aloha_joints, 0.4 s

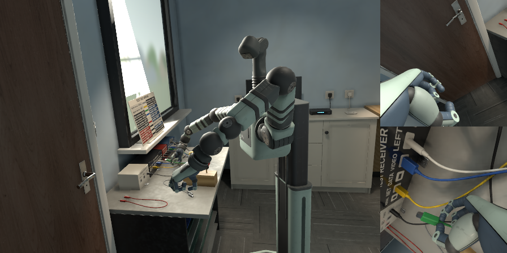R joints 47 77 104 59 33 -53 36, 464 -488 76, 63 78 -3, -1 -3 -100, 0, tips 14 31 90, 19 45 91, 6 38 53, -8 36 47. L joints 169 34 -23 107 -7 -26 -39, 477 381 307, -3 -17 -99, -99 16 0, 13, tips 14 -21 91, 14 -58 92, 6 -37 62, -8 -34 56. Torso joints 733. Base. Camera 552 1208 739, -13 -96 -25, -98 16 -8
[2.953, 0.592, -0.396, 1.873, -0.122, -0.450, -0.676, 0.17, 0.014, -0.021, 0.091, 0.014, -0.058, 0.092, 0.006, -0.037, 0.062, -0.008, -0.034, 0.056, 0.820, 1.353, 1.807, 1.025, 0.572, -0.918, 0.625, 0.00, 0.014, 0.031, 0.090, 0.019, 0.045, 0.091, 0.006, 0.038, 0.053, -0.008, 0.036, 0.047, 0.733, 0.000, 0.000, 0.000]

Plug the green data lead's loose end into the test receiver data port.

[2.951, 0.592, -0.395, 1.872, -0.122, -0.449, -0.675, 0.17, 0.014, -0.021, 0.091, 0.014, -0.058, 0.092, 0.006, -0.036, 0.062, -0.009, -0.034, 0.056, 0.608, 1.388, 1.971, 1.139, 0.349, -0.812, 0.863, 0.00, 0.016, 0.037, 0.087, 0.018, 0.039, 0.088, 0.006, 0.038, 0.053, -0.008, 0.035, 0.047, 0.733, 0.000, 0.000, 0.000]
